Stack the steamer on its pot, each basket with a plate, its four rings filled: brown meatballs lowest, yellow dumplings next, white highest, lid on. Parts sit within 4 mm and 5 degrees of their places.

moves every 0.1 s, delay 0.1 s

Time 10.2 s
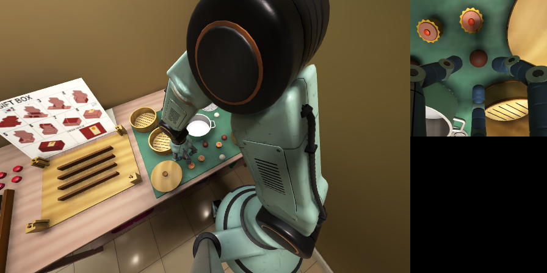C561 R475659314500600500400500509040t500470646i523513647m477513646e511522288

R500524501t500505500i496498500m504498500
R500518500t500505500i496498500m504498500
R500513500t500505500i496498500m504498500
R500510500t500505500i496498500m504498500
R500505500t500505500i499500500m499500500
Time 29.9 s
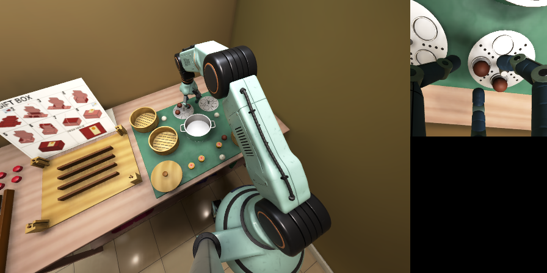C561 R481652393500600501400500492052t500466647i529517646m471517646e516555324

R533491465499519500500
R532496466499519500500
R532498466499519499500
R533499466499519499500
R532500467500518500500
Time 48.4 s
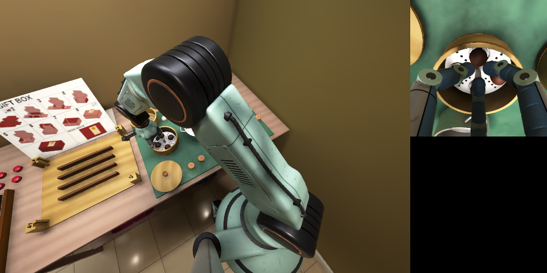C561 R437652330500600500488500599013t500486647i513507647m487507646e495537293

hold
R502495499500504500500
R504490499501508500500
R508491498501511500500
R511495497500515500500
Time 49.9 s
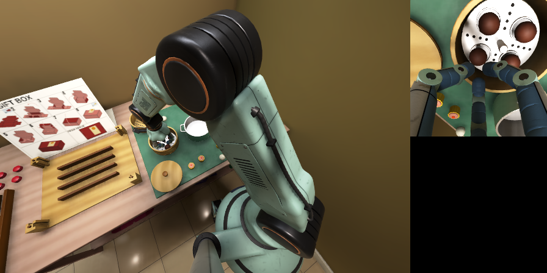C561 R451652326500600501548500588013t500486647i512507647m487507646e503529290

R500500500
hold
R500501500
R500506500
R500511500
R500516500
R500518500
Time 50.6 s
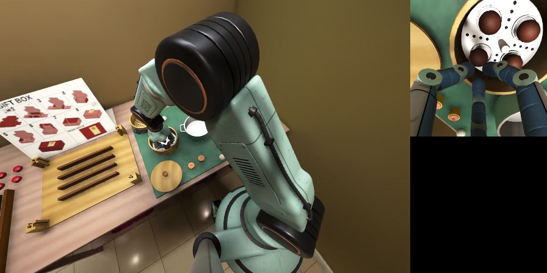C561 R451654326500600501548500588013t500486647i512507647m487507646e502530291

R500515500
R500510500
R500506499499500500500
R501503499
R501502500m496499502
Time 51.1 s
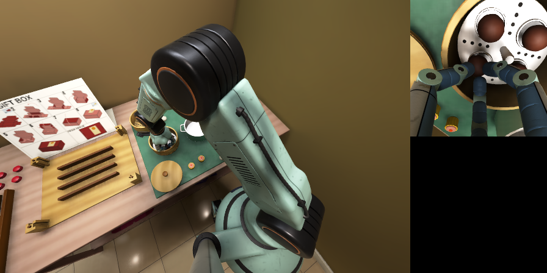C561 R451661327500600500548500588012t500486647i512507647m490508646e499534293

R501501501
R500501502m496499502
R500501502m496500501
hold
hold
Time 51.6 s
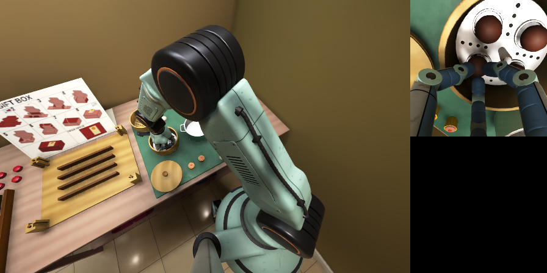C561 R451661327500600500548500588012t500486647i512507647m488507647e499534294

R500496500
R501489500
R500481500
R500477500m501500500
R500485500m502500499
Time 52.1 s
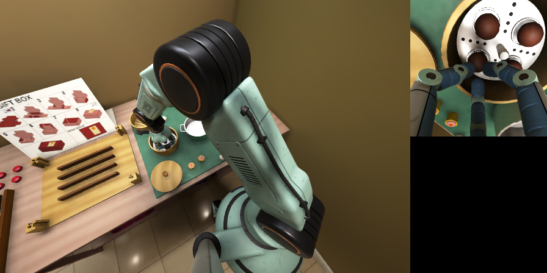C561 R451655327500600500548500588014t500486647i512507647m485507647e502530292

R500495500
hold
hold
R507497495t500488500i510506500m490506500
R515493488t500481500i517509500m484510500
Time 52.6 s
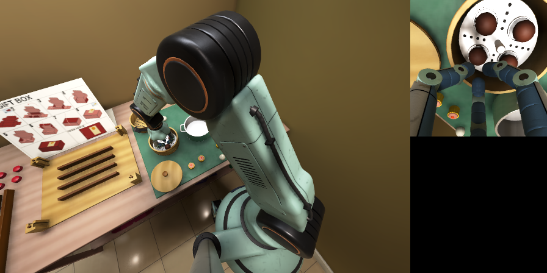C561 R451652327500600500548500588013t500486647i512507647m487507646e503530291

R526491480
R535492473m491505500
R541498468
R542505466500499499500
R540514468
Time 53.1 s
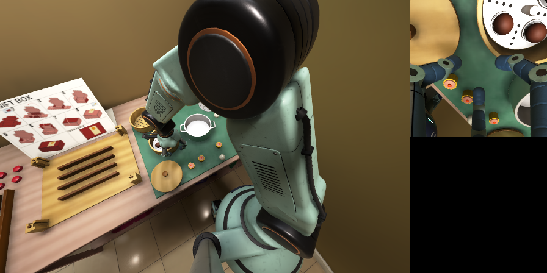C561 R466649316499600500548500588049t500467647i529516647m472516646e512520284

R536519472
R527517479
R517512487
R508507493
hold
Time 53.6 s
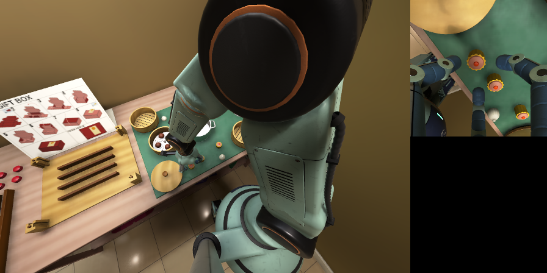C561 R483658302500600500547500588050t500467647i529516647m472516646e516517281

hold
hold
R500508500t500505500i495497500m504498500
R500516500
R500519501t500505500i495497500m504498500
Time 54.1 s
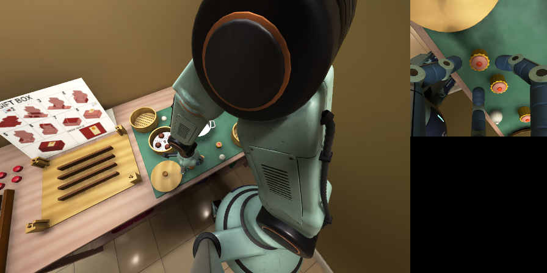C561 R483661302500600500547500588044t500470647i526515647m474515646e513519283

R500519500t500505500i495497500m504498500
R500516500t500505500i495497500m504498500
R500512500t500505500i495497500m504498500
R500506500t500505500i495497500m504498500
R500502500t500505500i495497500m504498500
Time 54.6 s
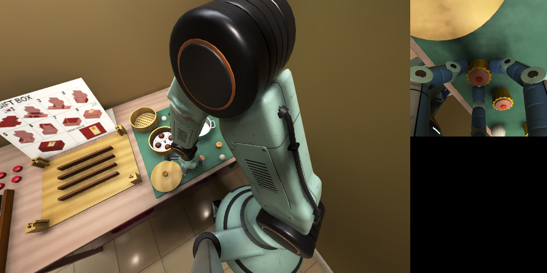C561 R484669302500600500547500588030t500478647i519511647m479512646e508524288

Rt500505500i494497499m504497500
Rt500500499i499500499m504497500
R500499500t500504498i495497497m503498498
R500492500t500507497i491494495m507496496
R502482502t500508497i490494496m507496496
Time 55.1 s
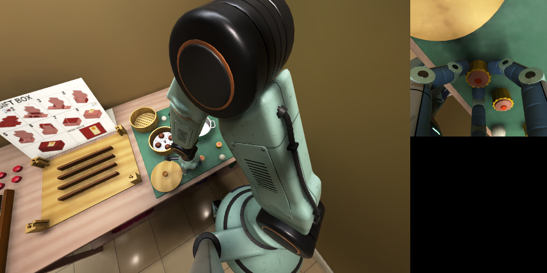C561 R484667302500600500547500588026t500479647i518510647m481511646e509523287

R509474513
R517470525m507496497
R523473534
R527477540t500508497i490493495m509496496
R529483543i489493495m510495496
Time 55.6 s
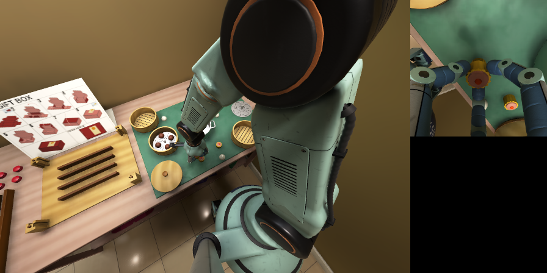C561 R493653316500600500547500588025t500479646i517510647m481511646e524516285

R530486543t500509496i488492494m511495495
R530489544
R530491545
R531494545
R531495545
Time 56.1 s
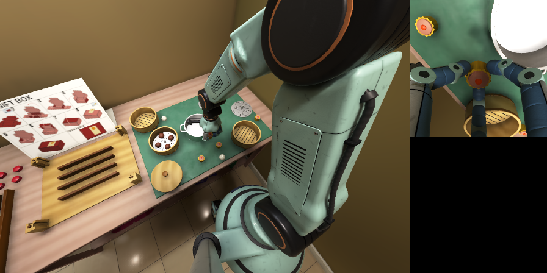C561 R510647340500600500547501588025t500480646i517510647m482511646e534516292

R530497545
R530499545
R531502545
R531503545
R530505544t500508497i489492495m509495496
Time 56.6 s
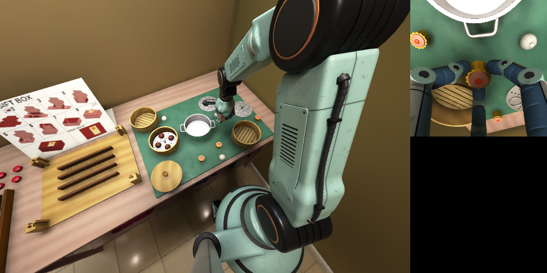C561 R525647362500600500547501588025t500480646i517510647m482511646e539521302

R530507544501499500500t500509497i488492494m511494495
R530509544
R530511543
R530513543
R529514543
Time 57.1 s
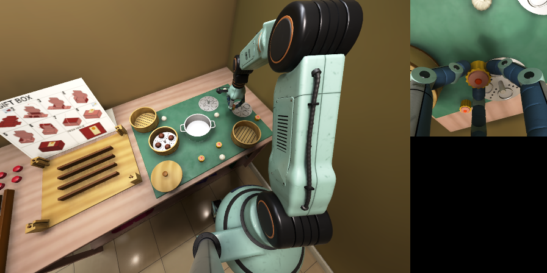C561 R543652388500600500546501589025t500480647i517510647m482511646e547536320

R528515542t500508497i490493495m509495496
R526515538i489492494
R520512528t500509496i488492494m510494495
R513509519
R506504509t500508497i490493495m509495496
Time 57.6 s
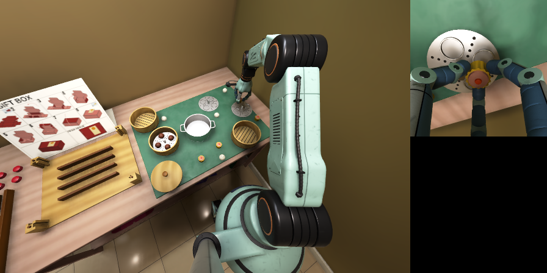C561 R556659406500600500546500589025t500480647i517510647m482511646e554553331

Rt500506497i492494496m507497497
R499500500
hold
hold
hold
R500509500
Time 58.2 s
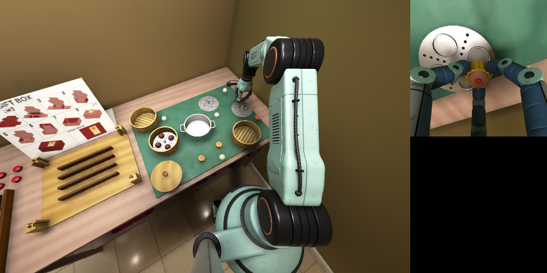C561 R556659406500600500546500589025t500479646i518509647m482511646e554553331

R500518500
R500519500
R500515499
R500508499
R500503500
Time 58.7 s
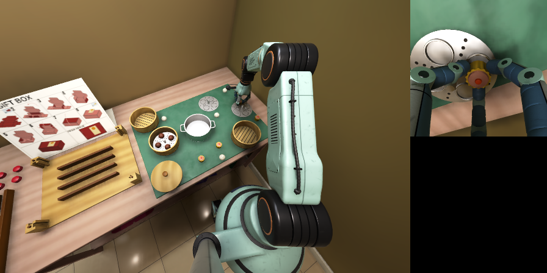C561 R556667406500600500546500589025t500479646i518509647m482511646e554557333

hold
hold
R500501500t500505498i493495497m505497498
Rt500502499i498498499m502499499
R500501500t500499500i501501500m499501500
R500499500t500497500i503502500m497502500
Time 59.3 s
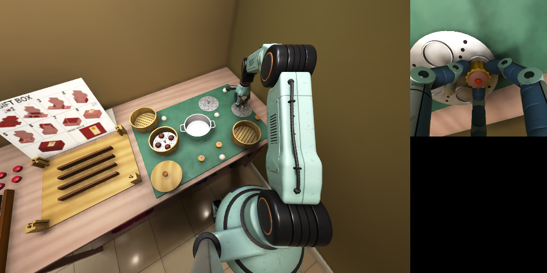C561 R556668406500600500546500589026t500479646i518510647m481511646e554558333

R500493500t500495500i504502500m496503500
R499486498t500488500i512507499m490506500
R494478490t500491500i509506499m493504500
R488472480
R481474468
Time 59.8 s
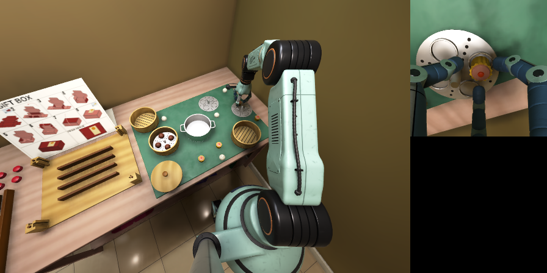C561 R554660403500600501546500589048t500468647i528516646m473516646e552549328

R475480460m499500500
R472485457
R472488456
R472491455
R471493455
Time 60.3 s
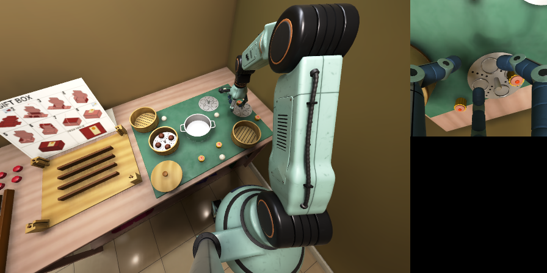C561 R542652384500600501546499589050t500467647i529517646m472516646e547533317

R471495455
R472496455
R472497455
R471498455
R471499454
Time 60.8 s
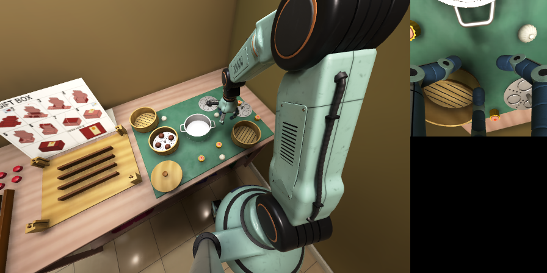C561 R526649359500600501546499589050t500467647i529517646m472516646e540522302

R471500454
R472502455
R472503455
R472505455
R472508455
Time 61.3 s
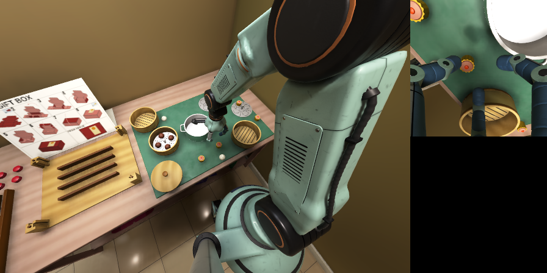C561 R509650332500600501546499589050t500467647i529517646m472516646e532515288

R473512457
R475514462
R482515473
R490514484
R496508494
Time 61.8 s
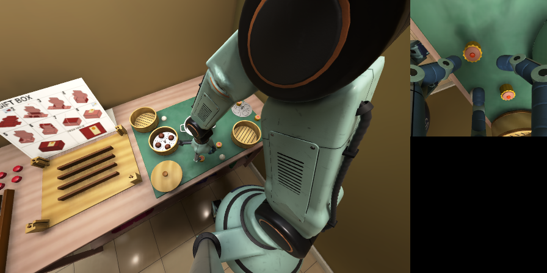C561 R497656313501600501546499589050t500467647i529517646m472516646e524516285

hold
hold
R500508500t500505500i496498500m504498500
R500516500
R500519500t500505500
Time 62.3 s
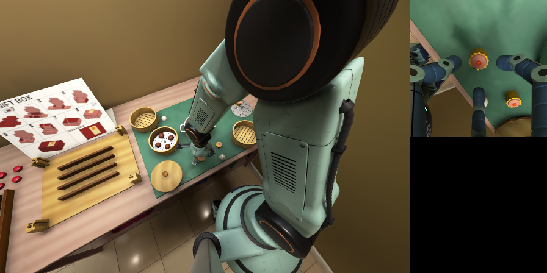C561 R496659312500600500546500589049t500468647i529517646m472516646e521517287

R500519501t500505500i496498500m503498500
R500516500t500505500i497498500m503498500
R500512500t500505500i497498500m503498500
R500506500t500505500i497498500m503498500
Rt500505500i497498500m503498500
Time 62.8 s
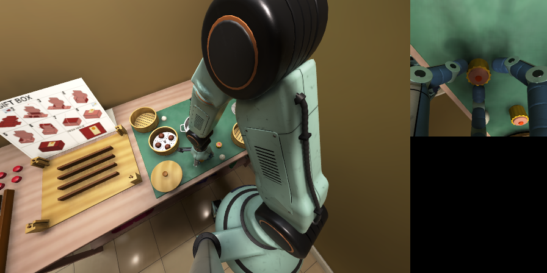C561 R496669311500600500546500589034t500477646i523513646m478513646e516524294

Rt500505500i497498500m503498500
Rt500505500i496498500m503498500
R500498500t500502500i496498500m504498500
R501491500t500502499i498498499m502499499
R502483502t500505497i494496497m507496497
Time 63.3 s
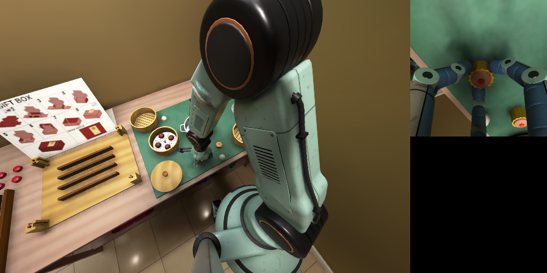C561 R496668312500600500546500589027t500482647i520512647m480511647e516523294

R511476513t500509496i490494495m510494495
R520474525i489494495m510494495
R527477534
R531483538
R533487541
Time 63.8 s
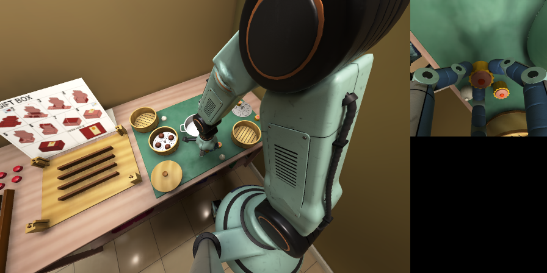C561 R504657321499600500546500589025t500483646i519511646m481511646e527517290

R533490542
R533493541
R534495542
R534495542
R534496542
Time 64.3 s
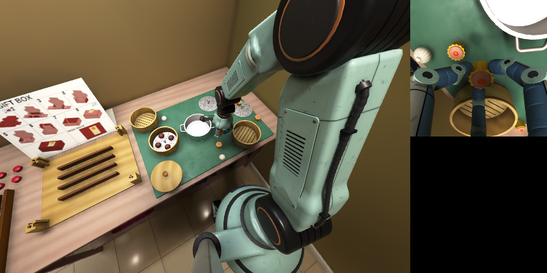C561 R522651344499600500546500589025t500483646i519511646m481511646e538518296

R534498542
R534499542
R534500542
R534501543
R534502542
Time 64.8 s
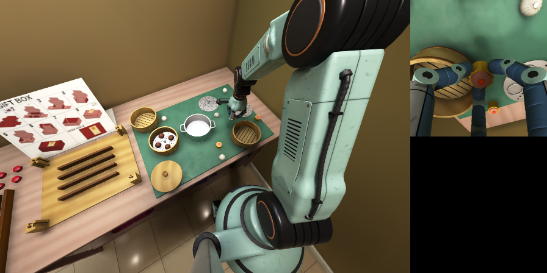C561 R541650367499600500546501589024t500483646i519511646m481511646e546524307

R534504542
R533506542
R533508541
R532511539
R528514535
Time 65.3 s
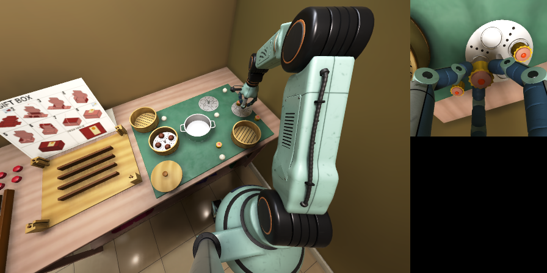C561 R562653392500600500546501589024t500483646i519511646m481511646e557541323

R520515525
R512514515
R505508506501501500500
R501503501
hold
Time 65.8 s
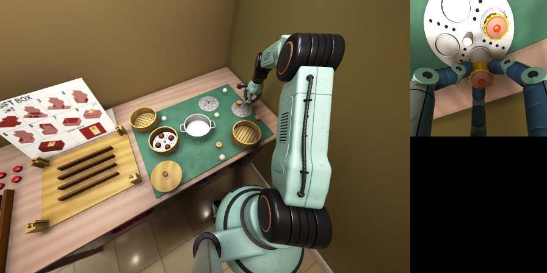C561 R570659401499600500547500588024t500483646i519511646m481511646e561550329

hold
R499509500
R499518499
R499519499
R499514500500499500500
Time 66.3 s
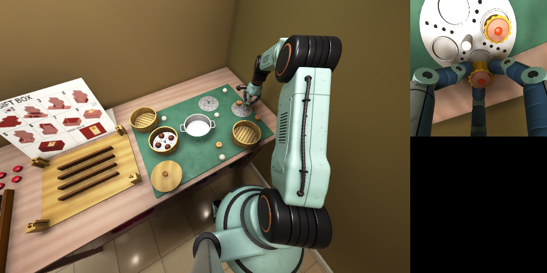C561 R569664401500600500547500588024t500483646i519511646m481511646e561553330

R500508500
R500503500
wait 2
Rt500505498i492496497m507496497
R500501500t500502499i497499499m502498499
Rt500499500i501501500m499501500
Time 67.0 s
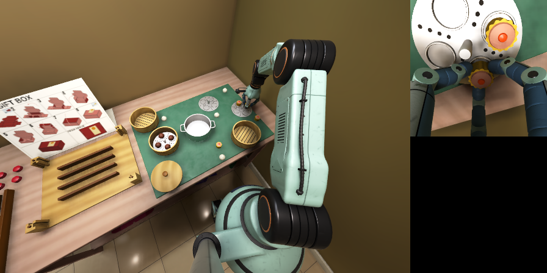C561 R569667401500600500546500589025t500483646i519511646m481511646e561554331

R500500500t500497500i503502500m497502500
R500494500t500495500i504502500m496503500
R501488499t500485500i511506500m489506500
R503480493t500487500i507504500m493504500
R507476486
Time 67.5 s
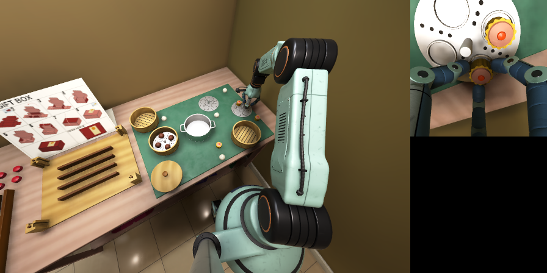C561 R569665401500600500546500589037t500476647i524514646m476514646e561553330

R513481473
R518490462
R520496459
R518500462
R514501471
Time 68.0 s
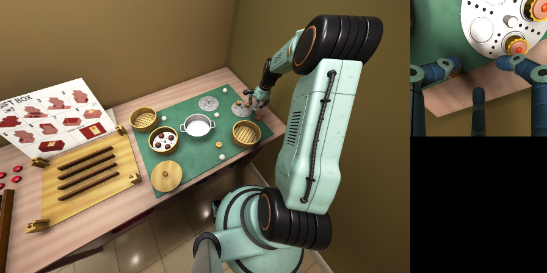C561 R578657384499600501546500589050t500467646i529517646m472517646e565536319

R509501481
R504500491
R501500497
hold
hold
R500508501t500505500i496498500m503498500
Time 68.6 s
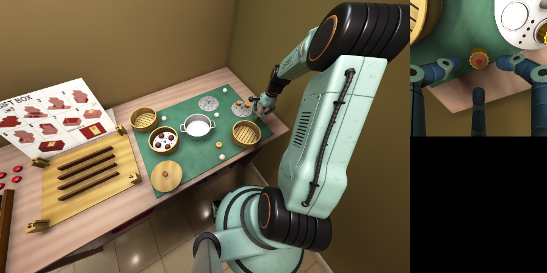C561 R581657376500600500546500589050t500467646i529517646m472517646e566534316

R500515501
R500519500t500505500i496498500m503498500
R500519500t500505500i496498500m503498500
R500517500t500505500i496498500m503498500
R500512500t500505500i496498500m503498500
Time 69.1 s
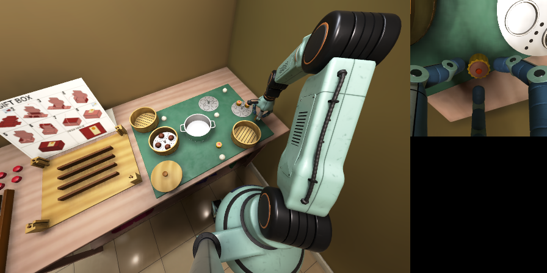C561 R581665376500600500546500589040t500473646i525515646m475515646e567538320

R500506500t500505500i496497500m503498500
Rt500505500i496497500m503498500
R500500500t500505500i496497500m503498500
Rt500502500i500499500m503498500
R500498500t500499500i501500500m504498501
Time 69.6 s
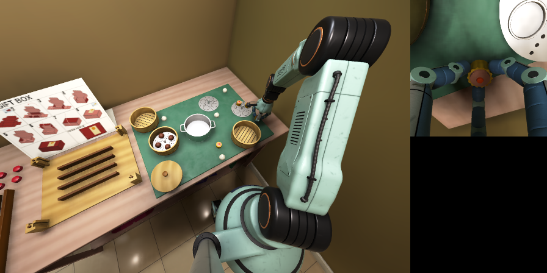C561 R581668377500600500546500589028t500480647i520512647m479512646e567540321

R500491500
R498483501500501500500t500504499i495497498m502499499
R486477508499504500500t500508497i491495496m506497496
R472475515499508500500t500508497i490495496m507496496
R461481521500511500500
